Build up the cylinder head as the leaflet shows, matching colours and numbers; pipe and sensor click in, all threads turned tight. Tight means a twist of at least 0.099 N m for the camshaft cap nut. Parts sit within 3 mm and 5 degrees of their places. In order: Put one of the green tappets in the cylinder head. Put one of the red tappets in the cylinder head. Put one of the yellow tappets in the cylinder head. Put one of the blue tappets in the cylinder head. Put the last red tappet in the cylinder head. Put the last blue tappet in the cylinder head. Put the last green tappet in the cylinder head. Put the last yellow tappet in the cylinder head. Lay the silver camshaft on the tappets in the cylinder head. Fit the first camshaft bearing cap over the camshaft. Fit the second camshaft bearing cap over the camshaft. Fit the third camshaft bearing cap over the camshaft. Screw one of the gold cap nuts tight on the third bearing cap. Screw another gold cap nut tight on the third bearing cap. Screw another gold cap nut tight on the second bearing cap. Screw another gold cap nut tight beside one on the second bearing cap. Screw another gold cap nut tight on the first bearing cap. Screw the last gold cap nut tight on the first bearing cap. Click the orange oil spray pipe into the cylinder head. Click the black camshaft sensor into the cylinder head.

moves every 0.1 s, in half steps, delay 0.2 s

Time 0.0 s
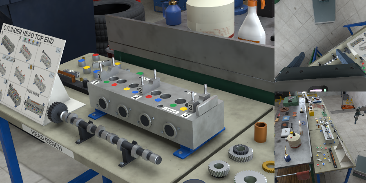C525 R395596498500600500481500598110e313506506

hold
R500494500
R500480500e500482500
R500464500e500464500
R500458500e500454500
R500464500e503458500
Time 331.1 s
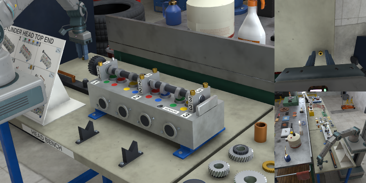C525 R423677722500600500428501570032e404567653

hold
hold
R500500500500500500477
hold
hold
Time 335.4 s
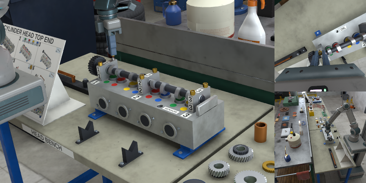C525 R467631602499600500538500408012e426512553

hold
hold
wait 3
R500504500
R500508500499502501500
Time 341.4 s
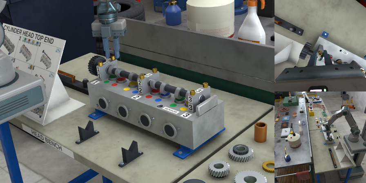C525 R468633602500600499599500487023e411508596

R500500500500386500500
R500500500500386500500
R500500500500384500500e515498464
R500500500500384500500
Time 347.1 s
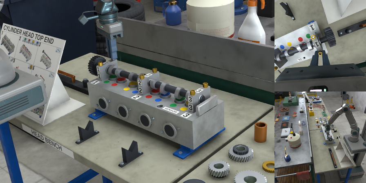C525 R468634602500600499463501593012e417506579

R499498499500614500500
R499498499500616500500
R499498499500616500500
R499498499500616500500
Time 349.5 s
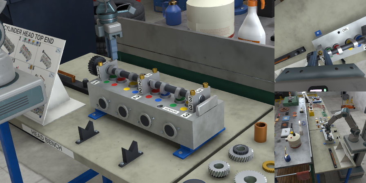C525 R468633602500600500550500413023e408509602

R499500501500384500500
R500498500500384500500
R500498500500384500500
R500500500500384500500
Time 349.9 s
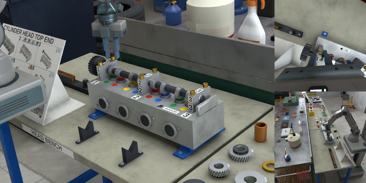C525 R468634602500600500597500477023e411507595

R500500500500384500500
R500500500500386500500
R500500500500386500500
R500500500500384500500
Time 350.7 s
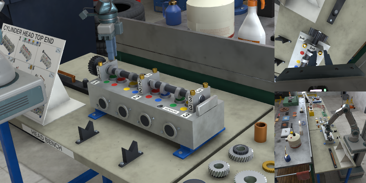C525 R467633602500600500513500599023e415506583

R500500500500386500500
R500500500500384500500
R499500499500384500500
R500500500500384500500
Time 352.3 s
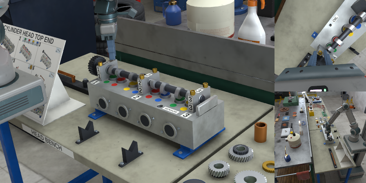C525 R467634602500600500508500400023e427512556

hold
hold
R500500500500500500486
hold
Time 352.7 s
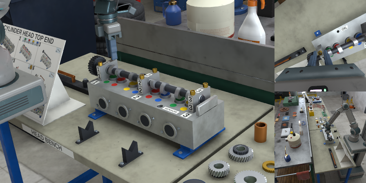C525 R467634602500600500538500408023e429513553

hold
R499500499500500500495
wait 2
R500500500500508500504
R500500500501548501500
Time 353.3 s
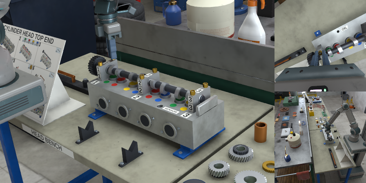C525 R467634602500600500538500408012e428513553

R500500500501590501500
R500500500500610500500
R500500500499614501500
R500500500500616500500
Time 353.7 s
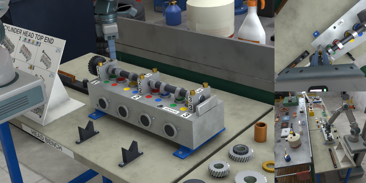C525 R467634602499600501517501401012e427512556

R500500500500616500500
R500500500500616500500
R500500500500616500500
R500500500500616500500
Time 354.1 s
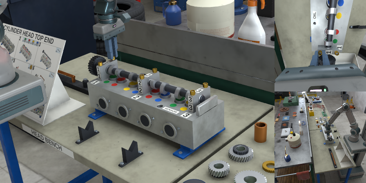C525 R467634602500600501430500428012e423509564

R500500500501614501500
R500500500501614501500
R500500500500616500500
R500500500500616500500
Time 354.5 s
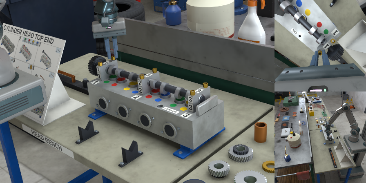C525 R467634602500600500400500493012e420507571

R500500500500616500500
R500500500500616500500
R500500500500616500500
R500500500501614501500
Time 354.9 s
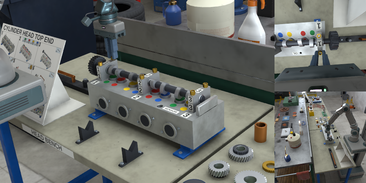C525 R468634602501600500436500577012e417506578

R500500500501614501500e491500520
R500500500500616500500
R500500500500616500500
R500500500500616500500
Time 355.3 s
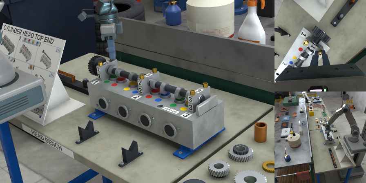C525 R468634602500600500514500599012e415506583

R500500500500616500500
R500500500500616500500
R500500500500614500500
R500500500500614500500
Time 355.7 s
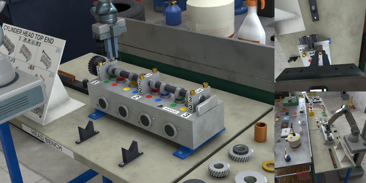C525 R468634602500600499583500556012e413507589

R500500500500616500500
R500500500500616500500
R500500500500616500500
R500500500500616500500e491508528
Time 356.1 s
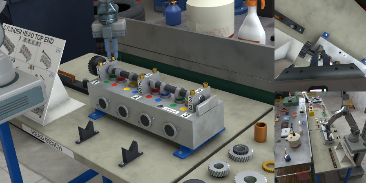C525 R468634602500600499597500476012e411508596

R500500500500608500500
R500500500500568500500
R500500500500526500500
hold
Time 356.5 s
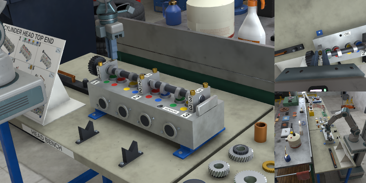C525 R468634602500600500548500412012e409509602

hold
R500500500500500500511
hold
hold
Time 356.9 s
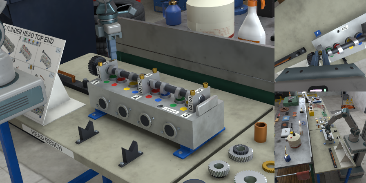C525 R468634602500600500538500407012e408510603

hold
R500500500500492500500
R500500500500454500500
R500500500500410500500
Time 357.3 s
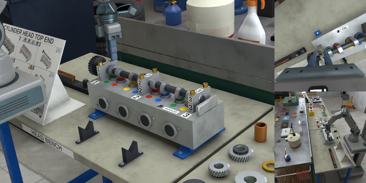C525 R468634602500600500538500408023e408510603

R500500497500388500500
R501500499500384500500
R500498500500384500500
R500498500500384500500
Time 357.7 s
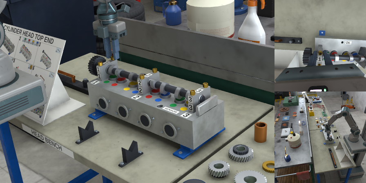C525 R468634602500600499585500448023e410509599

R500500500500386500500
R500500500500386500500
R499500501500384500500
R500500500500384500500
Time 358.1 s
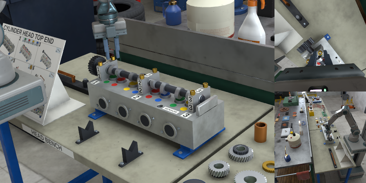C525 R468634602500600499596500528023e412507593

R500500500500384500500
R500500500500384500500
R500500500500384500500
R500500500500386500500e515500466
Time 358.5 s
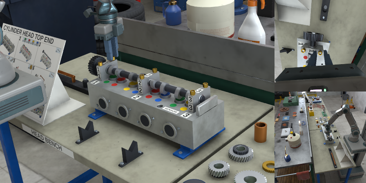C525 R468634602500600499543500590023e414506587

R500500500499386501500
R499500499499384501500
R500500500500384500500
R500500500500384500500
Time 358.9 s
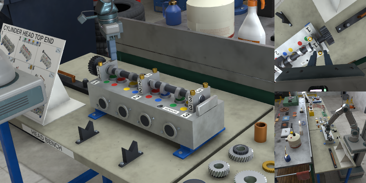C525 R467634602500600499462501592023e417506580

R500500500500384500500
R500500500500386500500
R500500500500386500500
R500500500500384500500
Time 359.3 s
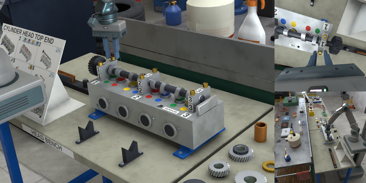C525 R467634602500600500406500533023e419507574

R500500500500384500500
R500500500500384500500
R500500500500384500500e519512459
R500500500500386500500
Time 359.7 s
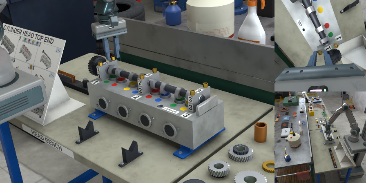C525 R467634602500600500412500452023e422508568

R499500499500386500500
R499500501500384500500
R500500500500384500500
R501500499500392500500
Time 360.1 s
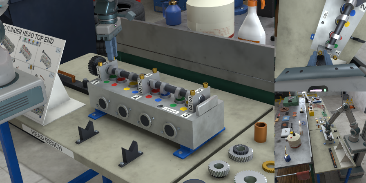C525 R467634602500600500467500406023e425510560

R500500500500432500500
R499500501500474500500
hold
hold
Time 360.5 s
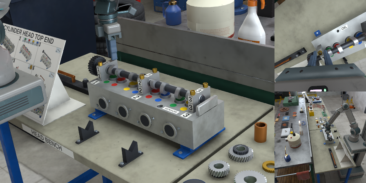C525 R467634602499600500538500407023e429513553

R500500500500502500486
R500500500
hold
R500500500500500500495
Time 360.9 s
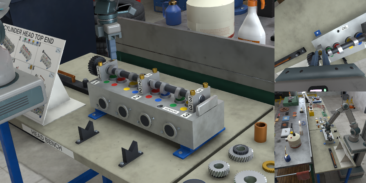C525 R467634602499600500538500407012e429514553

hold
R500500500500500500504
R500500500500508500500
R500500500500546500500
R500500500500588500500
R500500500500610500500
R500500500500616500500
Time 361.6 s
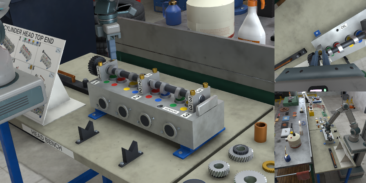C525 R467634602499600500525500403012e428513554

R500500500500616500500
R500500500500616500500
R501500499500616500500
R501500499500614500500
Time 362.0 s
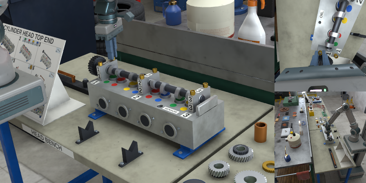C525 R467634602499600500447500415012e424510562

R501500499500614500500
R501500499500616500500
R501500499499616501500
R500500497499616501500
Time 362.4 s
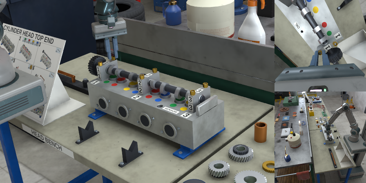C525 R467634602500600501402500482012e421508570

R500500497500616500500
R499500499500616500500
R499500499500614500500
R499500499499614501500
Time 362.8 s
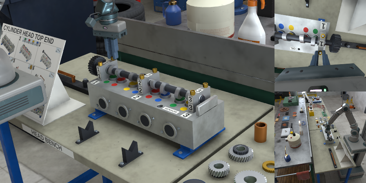C525 R468634602500600500421500562012e418507576

R499500499499616501500e492500524
R499500499500616500500
R499500499500616500500
R499500499500616500500
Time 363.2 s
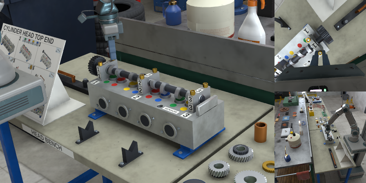C525 R468634602500600500493500600012e416506582

R499500499500614500500
R500500500500614500500
R500500500500616500500
R500500500500616500500
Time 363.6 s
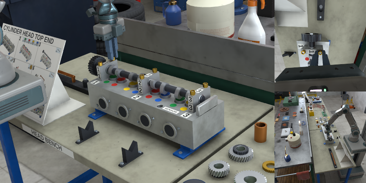C525 R468634602500600500569500572012e414507588

R500500500500616500500
R500500500500616500500
R500500500500616500500
R500500500500614500500
